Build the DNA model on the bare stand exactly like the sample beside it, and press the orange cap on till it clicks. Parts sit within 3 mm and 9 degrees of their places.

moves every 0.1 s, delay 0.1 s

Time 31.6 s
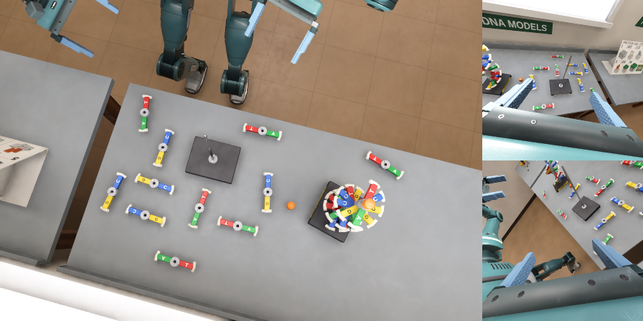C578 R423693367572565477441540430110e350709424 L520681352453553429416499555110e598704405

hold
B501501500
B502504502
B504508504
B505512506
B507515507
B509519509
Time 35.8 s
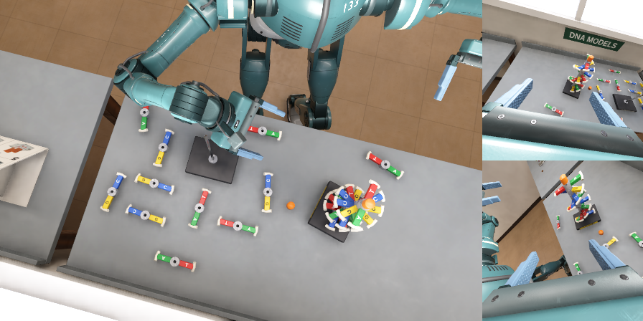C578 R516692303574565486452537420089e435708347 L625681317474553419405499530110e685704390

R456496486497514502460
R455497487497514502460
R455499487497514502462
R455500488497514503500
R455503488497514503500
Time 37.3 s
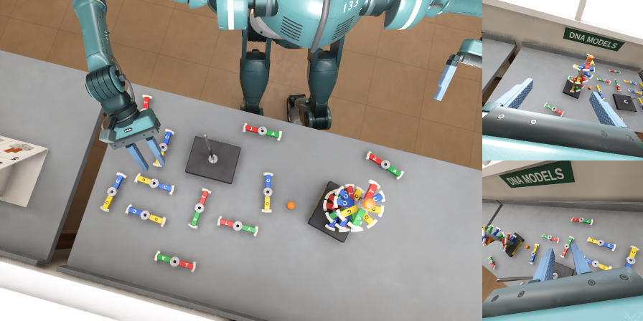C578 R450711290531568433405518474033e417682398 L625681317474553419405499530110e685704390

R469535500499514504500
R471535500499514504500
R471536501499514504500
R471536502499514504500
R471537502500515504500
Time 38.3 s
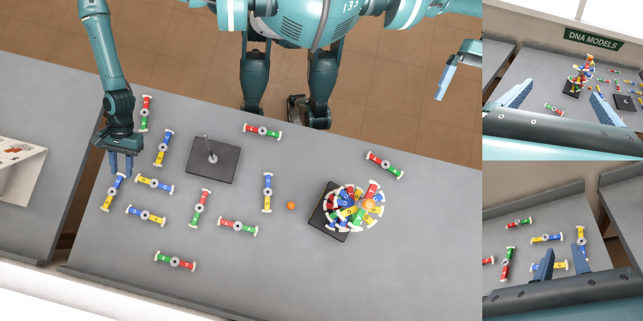C578 R418750292484568428403504525033e418680399 L625681317474553419405499530110e685704390

R478530502500512503500
R485524502500508502500
R492518501500504501500
R497510500
R499504500
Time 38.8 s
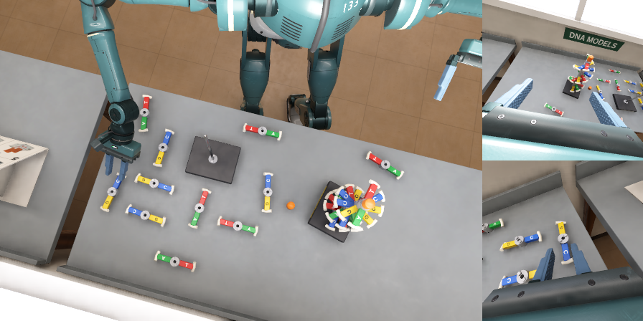C578 R410764293471567432408500539033e417689395 L625681317474553419405499530110e685704390

hold
hold
R498511495500499500497
R497521490
R496524489
R497520491
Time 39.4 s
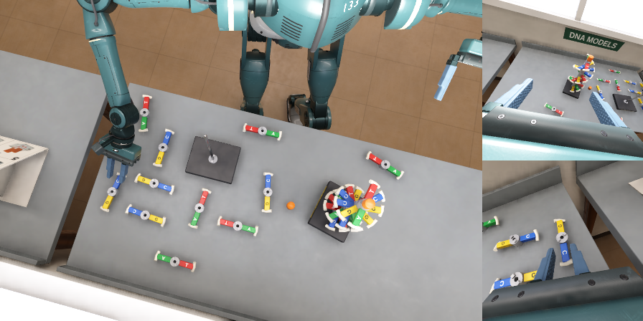C578 R409769291472567432408500538030e416693392 L625681317474553419405499530110e685704390

R498514494
R498509496501500501500
R499505498
R500501499500500500500
R500500500
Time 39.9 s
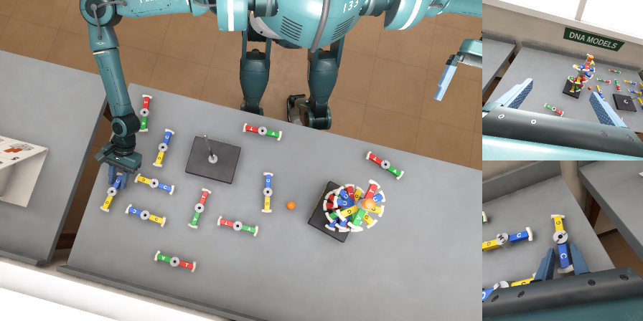C578 R408776288471568432408499538030e417699388 L625681317474553419405499530110e685704390

hold
R500500500500500500470
hold
hold
hold
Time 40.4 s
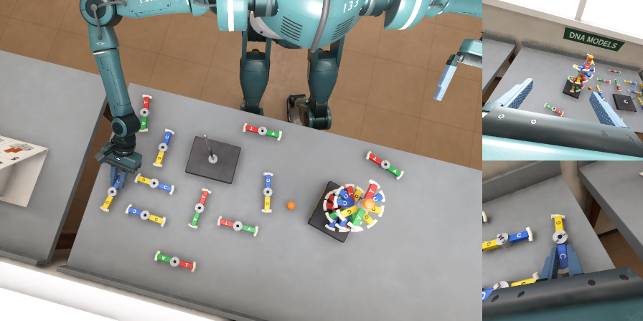C578 R408776288471567432408499538015e417699388 L625681317474553419405499530110e685704390

hold
hold
R500497500
R500483500500499500500
R501467500500497500500
R506461499500491500500
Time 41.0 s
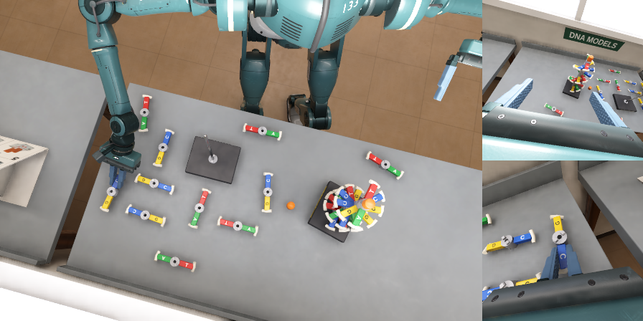C578 R408769288473567431407499536015e417695391 L625681317474553419405499530110e685704390

R513464497500484500500
R520466495500481500500
R525468494500481500500
R528469494500481500500
R527470494500481500500
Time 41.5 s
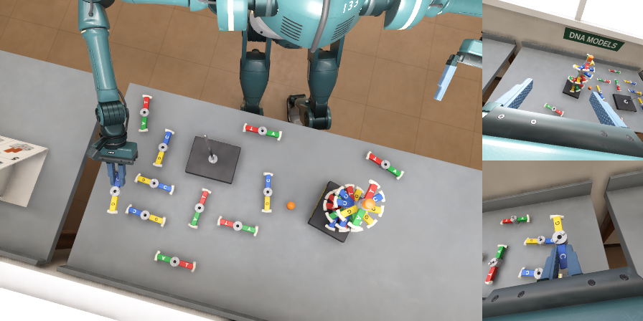C578 R419750285495568426400499506015e417686395 L625681317474553419405499530110e685704390

R528470494500481500500
R528469495500481500500
R529469497500481499500
R529469498499481499500
R529470499499481500500
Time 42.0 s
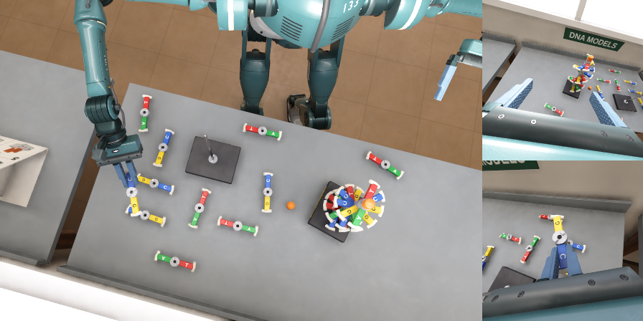C578 R434734283521567429404500472015e417686396 L625681317474553419405499530110e685704390

R529470502500481500500
R529470505500481500500
R529471507500481500500
R528472510500481500500
R528473513500481500500
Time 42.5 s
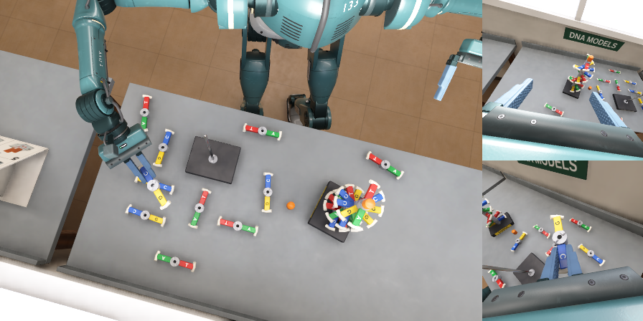C578 R449718285544567441420500440015e417690392 L625681317474553419405499530110e685704390

R528473516500481500500
R528474519500481499500
R526476522500481499500
R526477525500481500500
R526478526500481500500
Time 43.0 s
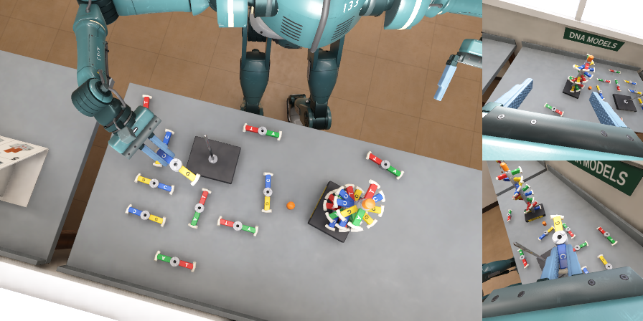C578 R462706294561567457443500418015e417693388 L625681317474553419405499530110e685704390

R525479526500482500500
R525482526501482500500
R524487524501483500500e501503488
R516500517500488500500e501499498
R507511508500494499500
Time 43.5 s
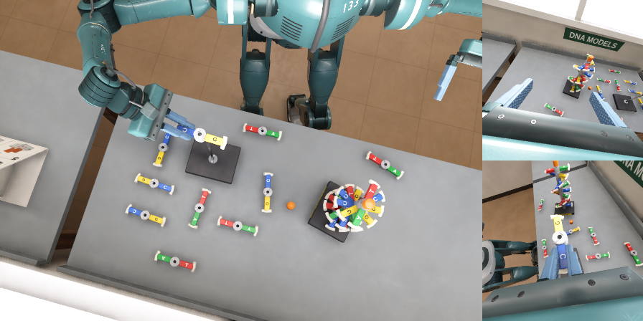C578 R476697308571568480473500404015e418696382 L625681317474553419405499530110e685704390

R502511503
hold
hold
hold
hold
R500502499
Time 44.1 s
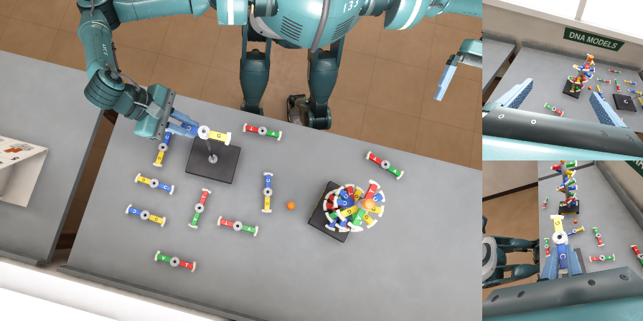C578 R477700309572567482475501403015e417695384 L625681317474553419405499530110e685704390

R500505499500501501500
R500506499
R500506499
R500506500
R500506500
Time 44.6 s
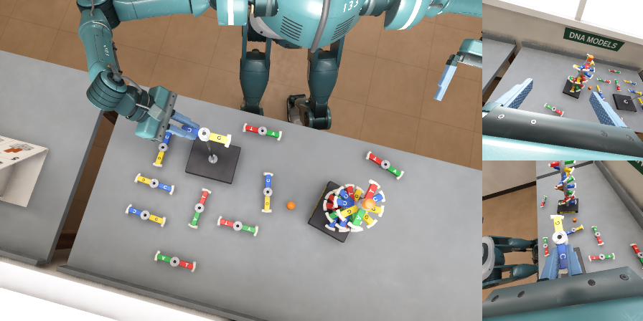C578 R477703308571568481474501404015e417695384 L625681317474553419405499530110e685704390

R500506500
R500506500
hold
hold
hold
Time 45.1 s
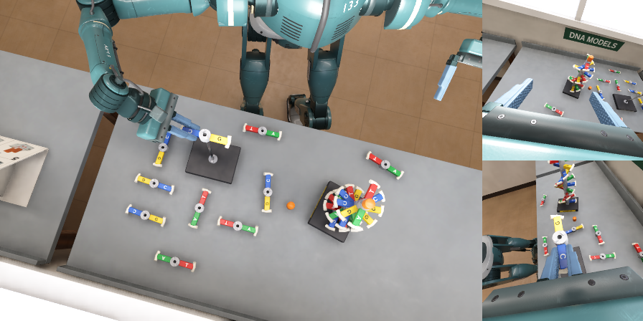C578 R477705309571568481474501403015e417694386 L625681317474553419405499530110e685704390

R500520500
R500539500
R499548500
R499546500
R500547500
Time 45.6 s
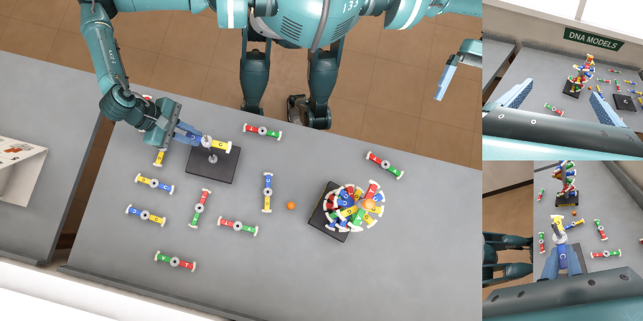C578 R477723309571567481474501403015e417692391 L625681317474553419405499530110e685704390

R500547500
R499546500
R499546500
R500546500
R500547500
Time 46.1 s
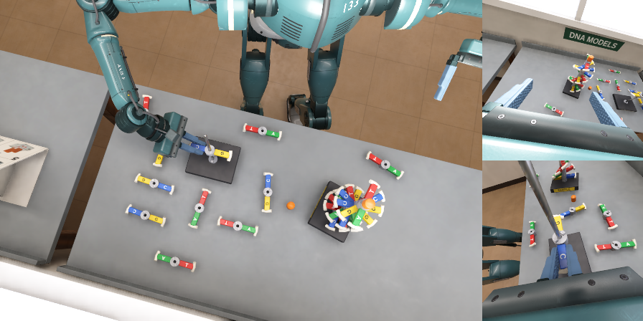C578 R477746309571568481474501403015e417694390 L625681317474553419405499530110e685704390

R500546500
R500543500
R500530500
R499516500
R500508500
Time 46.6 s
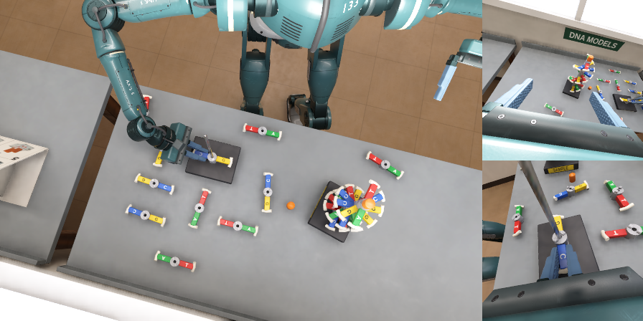C578 R477767309571568481474501403015e417702386 L625681317474553419405499530110e685704390

R500505500
R500504500
R500503500
hold
hold
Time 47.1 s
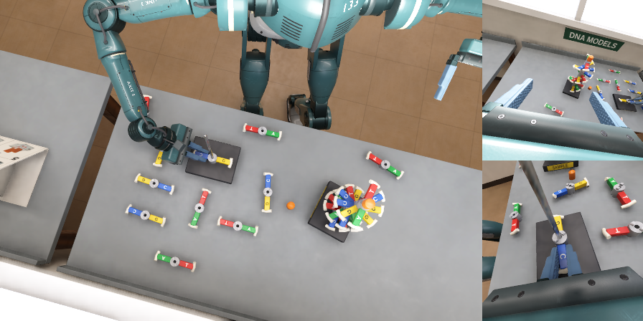C578 R477768309572567481474500403015e418703386 L625681317474553419405499530110e685704390

R500500500500500500500
hold
hold
hold
R500500500500500500515
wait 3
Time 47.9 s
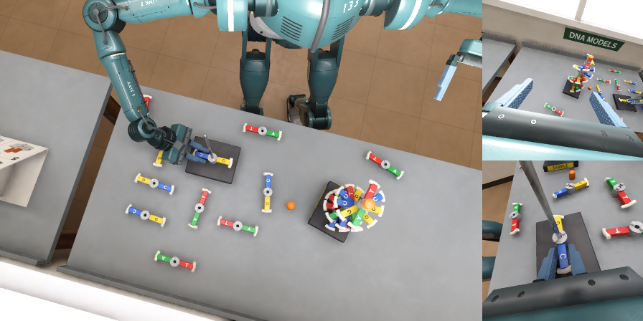C578 R477768309572567481474500403030e418703386 L625681317474553419405499530110e685704390

R499500500 L499501500500500500460
R490494502 L492506501500506500460
R479485505 L482513502501513500460
R470477508500500501500 L477517502501517500460
R466472510 L476518502501518499460
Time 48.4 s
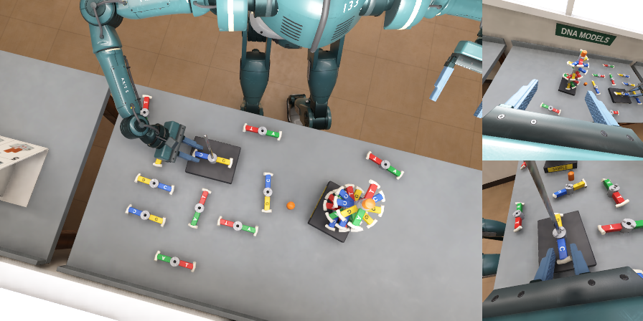C578 R469763311571568481474500403030e417696389 L618686318462554425410499544082e684709388

R463470509 L476518503501519499460
R463470509 L477518503501519500460
R467472508 L477517503501518500500
R471476507 L477518503501517499500
R477481506 L477518503500517499500
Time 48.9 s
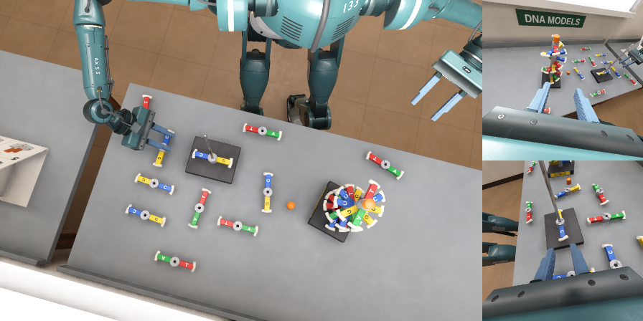C578 R452749315571568481474500403030e417685395 L607694319442556441428499569042e682715386

R483487505 L478518504500518499500
R490492502 L478517504501518499500
L478517504501518499500
R500500500 L478518504501518499500
L479518504501518499500
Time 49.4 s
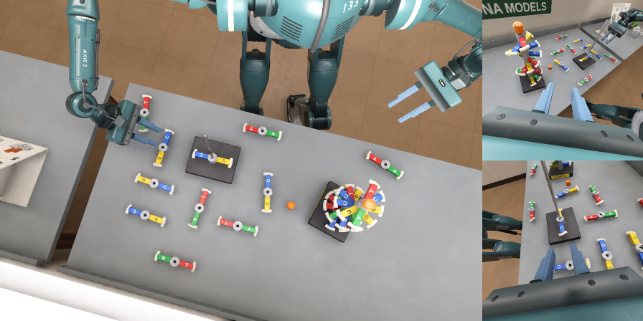C578 R446743317571568481474500403030e417681398 L594705322426558466458500591033e680719380

L479518504500518499500
L479518504500518499500
L479518504500518499500
L479518504500518499500
L479517504500517499500
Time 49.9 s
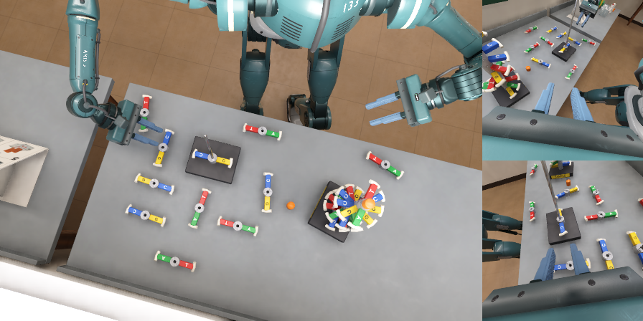C578 R446744317571568481474500403030e417681398 L582715324420559493491500600033e672727368

L480517505500518499500
L480518505500518499500
L480519504500517499500
L475523503500513499500
L468528502500507499500
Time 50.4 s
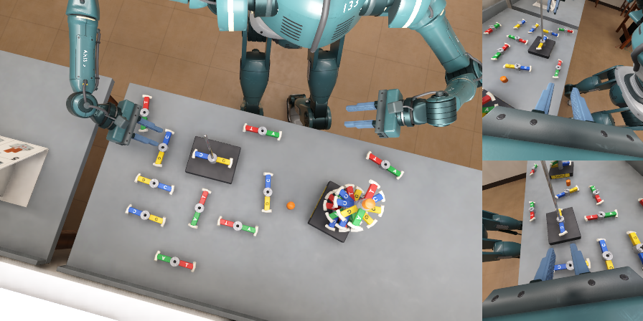C578 R446744317571568481474500403030e417681398 L571725326422561517522500598033e661734357

L463532502
L462533502
L462534501
L461534501
L461535501
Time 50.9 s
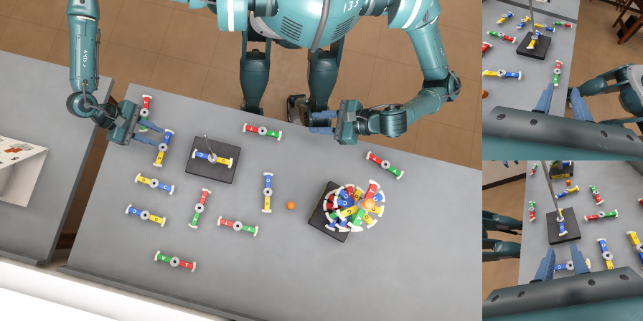C578 R446744317571568481474500403030e417681398 L550743327423561519524500597033e648744354

L462535501
L466532501
L471529501
L480524501
L488519500
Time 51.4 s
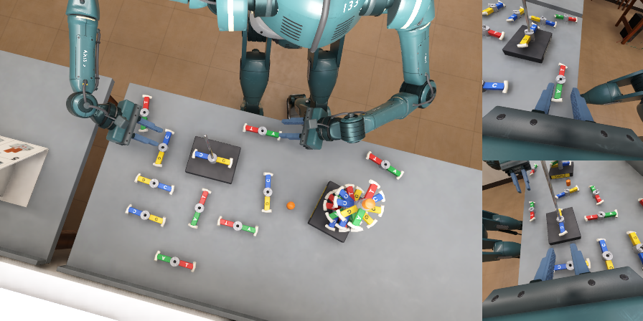C578 R446744317571568481474500403030e417681398 L533759328423561519523500597033e636752355

L495511500
L499504500
hold
hold
L495511501500500500497
L490522502
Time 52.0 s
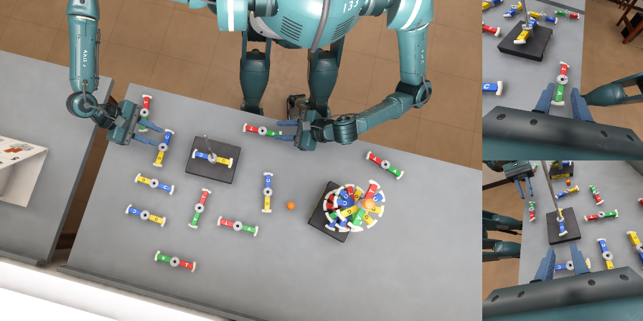C578 R446744317571568481474500403030e417681398 L532762328423561518523500597033e635753355

L489524503500501500500
L491520502
L494515502
L496510502
hold
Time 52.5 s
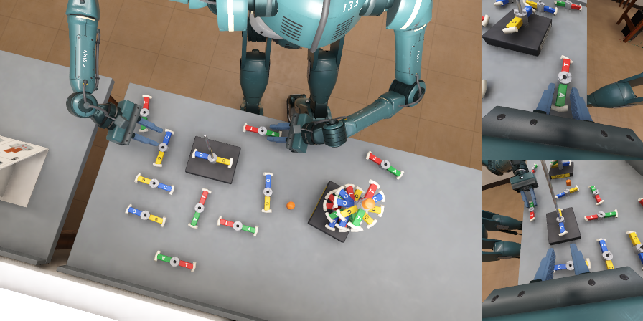C578 R446744317571568481474500403030e417681398 L527773329423561519524500597030e632756358

hold
L500500499
hold
L500500500500500499470
hold
hold
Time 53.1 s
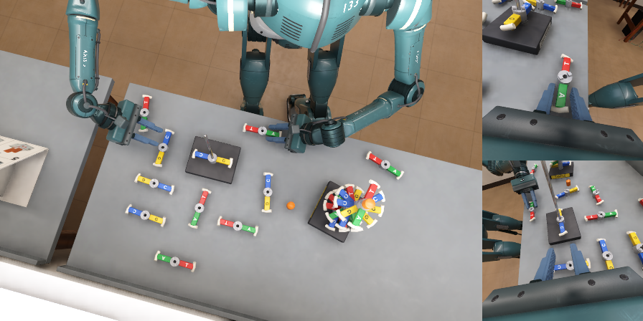C578 R446744317571568481474500403030e417681398 L527774329423561519524500597022e631756358

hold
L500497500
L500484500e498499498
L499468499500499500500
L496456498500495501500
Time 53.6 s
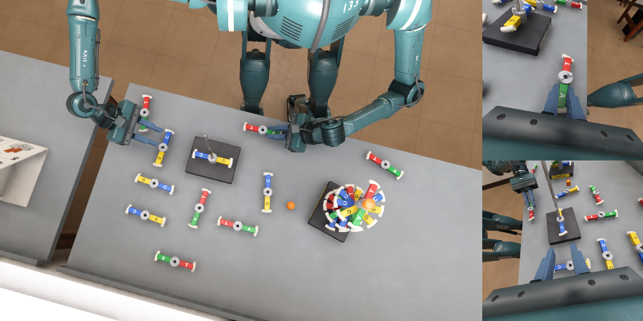C578 R446743317571568481474500403030e417681398 L527769329423561519524500597015e631755356

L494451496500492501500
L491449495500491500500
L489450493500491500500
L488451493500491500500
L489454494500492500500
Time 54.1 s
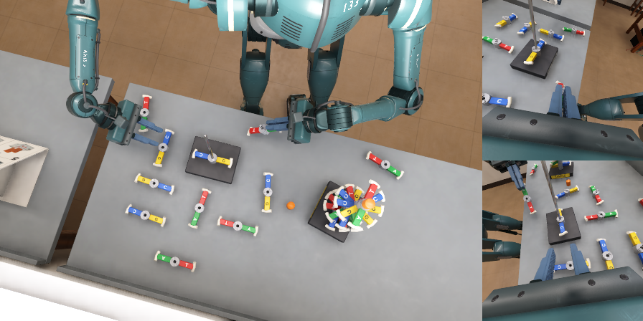C578 R446744317571568481474500403030e417681398 L523743327422562507509500600000e624748345

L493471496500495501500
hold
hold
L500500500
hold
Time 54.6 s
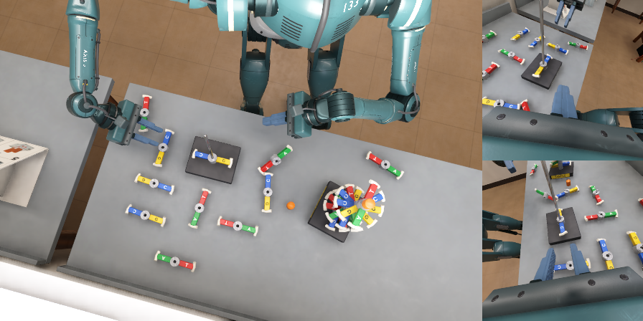C578 R446744317571568481474500403030e417681398 L520733325421561503503500600000e621745342

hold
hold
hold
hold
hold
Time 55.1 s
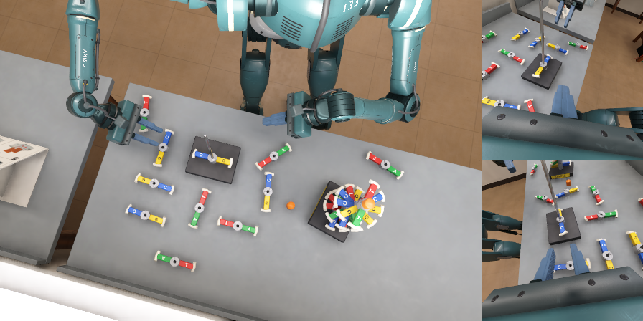C578 R446744317571568481474500403030e417681398 L520733325421561503503500600000e621745342

L507510496500493498533
L515519493500487497500
L518524492500484497500
L518524491501484496500
L518524491501484496500
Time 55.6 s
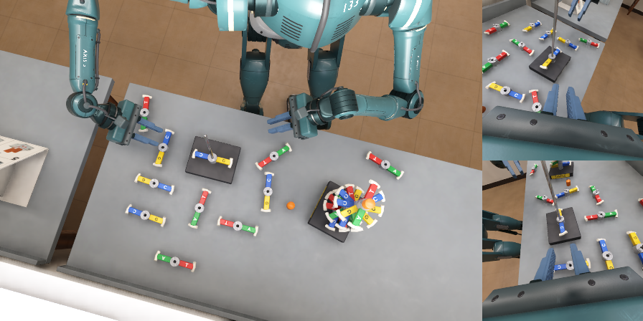C578 R446743317571568481474500403030e417681398 L525740323423564490488500599021e626748346

L518524492501484496500
L518524492501484497500
L518524492501484497500
L518524493502484497500
L516524493502485496500
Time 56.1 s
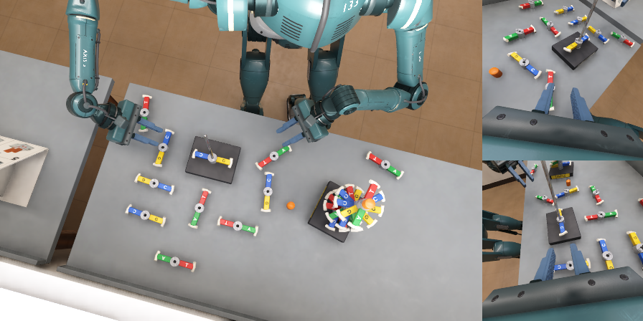C578 R446744317571568481474500403030e417681398 L535753318434569470459500591033e633753355

L511522495501490497500
L506518497
L503510499500499500500
hold
hold
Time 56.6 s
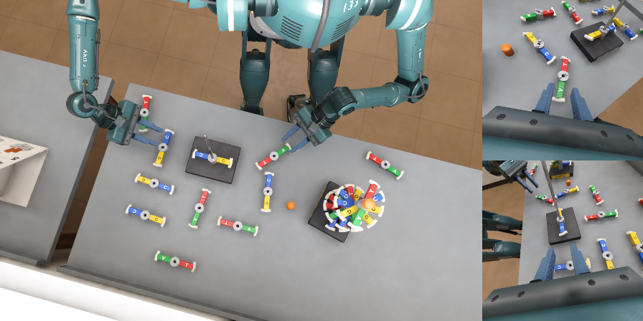C578 R446744317571568481474500403030e417681398 L540763316441571462445499584033e635756362

hold
L495511497500500500497
L491522494
L490525494
L492520495
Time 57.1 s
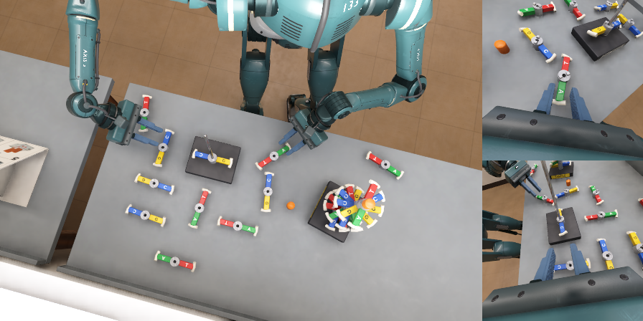C578 R446744317571568481474500403030e417681398 L537769314441572462445499584030e634757363

L494514496
L496509498
L498505499
hold
hold
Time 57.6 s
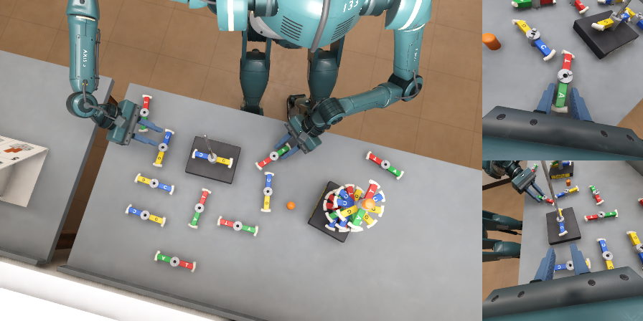C578 R446744317571568481474500403030e417681398 L535775313441571462445499584030e632759364

L500500500500500500470
hold
hold
hold
L500497499
L500482499
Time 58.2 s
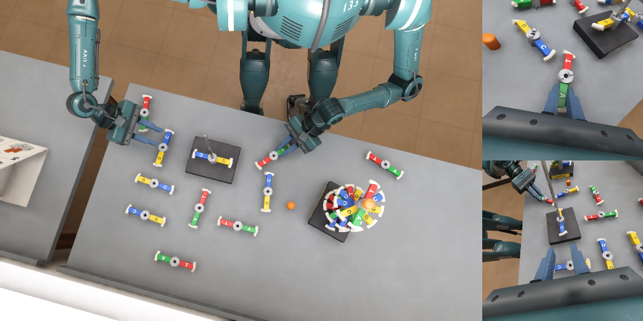C578 R446744317571568481474500403030e417681398 L535775313441571462445499584015e632759364

L499465499
L497453498500502500500
L495448496500503500500
L493447494501503499500
L492446493500503500500
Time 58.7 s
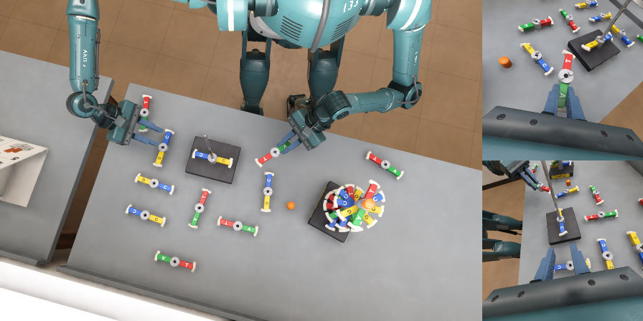C578 R446744317571568481474500403030e417681398 L534756312440571463447499585015e628754354

L491447492500503500500
L491448492500503500500e475475469
L490448493500503500500
L490448493500503500500
L488447492500503500500
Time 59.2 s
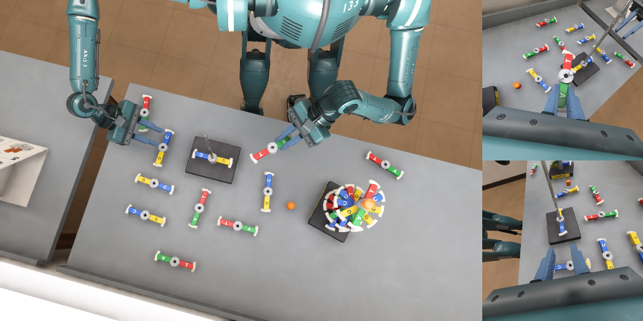C578 R446744317571568481474500403030e417681398 L529728308439572467452499588015e616741337

L484449493500503501500e479460476
L478450495500503501500e481454477
L473454496
L465463498499502500500
L457472501499503500500e471462493
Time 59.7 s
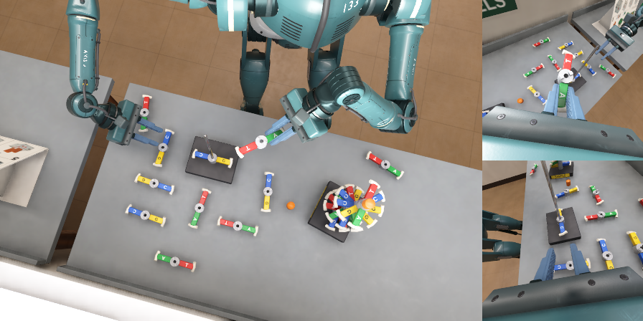C578 R446744317571568481474500403030e417681398 L517698305437572471457499590015e600714323

L451484504500504501500e472467497
L448494506500503501500e477469499
L452504507499503501500e479476501
L461509506e485483502
L476515503500501501500
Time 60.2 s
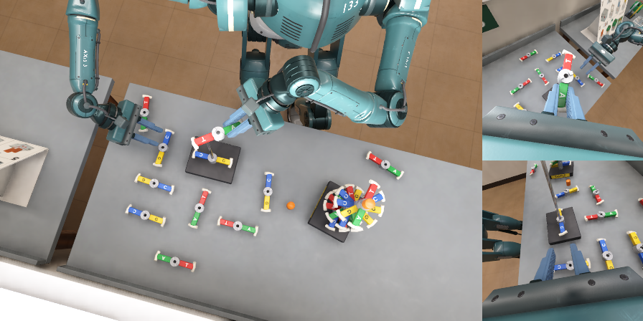C578 R446744317571568481474500403030e417682398 L494693308436572474462500593015e589700323

L490518501500501501500
L498513500
hold
hold
L500501500
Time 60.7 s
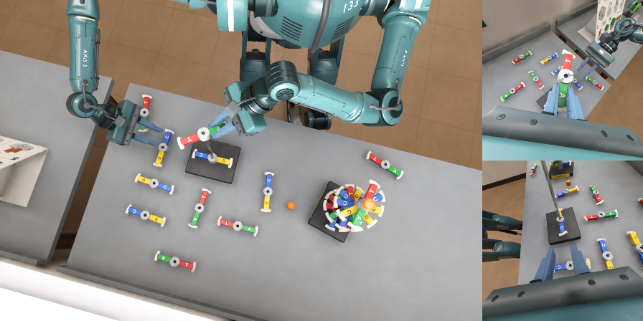C578 R446744317571568481474500403030e417681398 L488699309435571475464499593015e587701323

hold
hold
L501501500
L501503501
L501505501
L501505501
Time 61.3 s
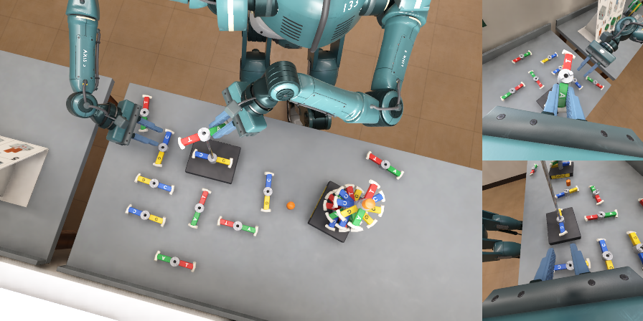C578 R446744317571568481474500403030e417681398 L488700310435571475464499593015e587702323

L501505500
L500505500
L500506500
L500506500
L500505500
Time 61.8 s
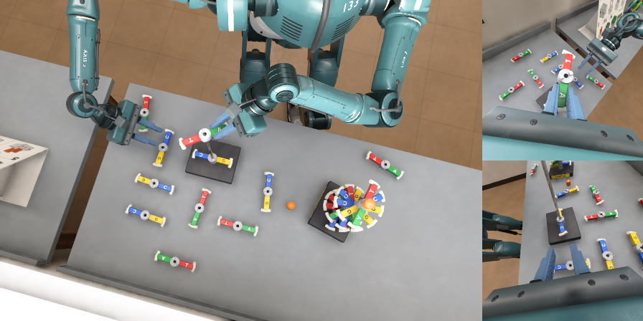C578 R446744317571568481474500403030e417681398 L488703310435571475464499593015e588704323

L500503500
hold
hold
L500518500
L500535500
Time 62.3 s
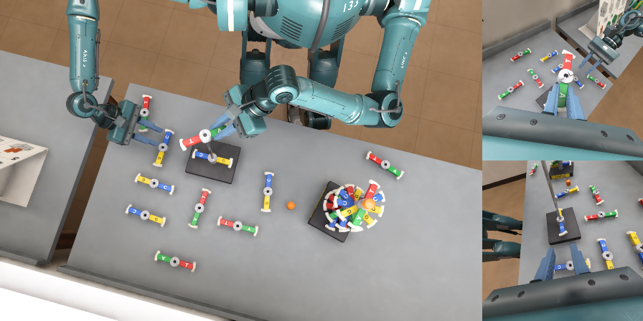C578 R446744317571568481474500403030e417681398 L488704310435571475464499593015e588704323

L500542500500500500500
L500542500
L500542500
L501542500
L501542500
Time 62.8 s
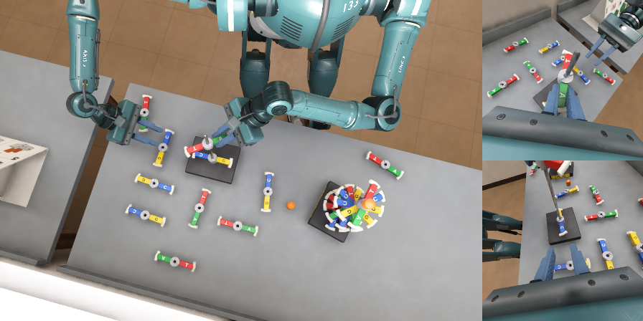C578 R446744317571568481474500403030e417681398 L488727309435572475463499593015e594719326

L500542500
L500542500
L500542501
L500542501
L501539500
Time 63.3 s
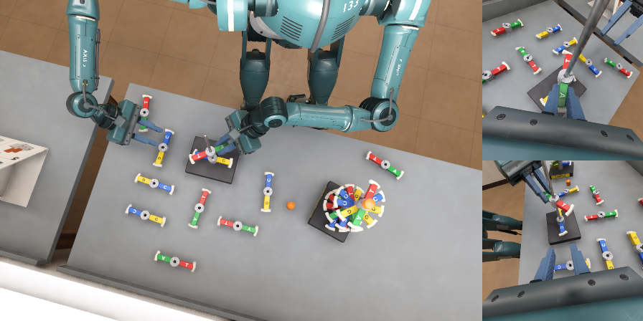C578 R446744317571568481474500403030e417681398 L488748309435572475463499593015e596728329

L501528500
L500515500
L500507500
L500505500
L500504500
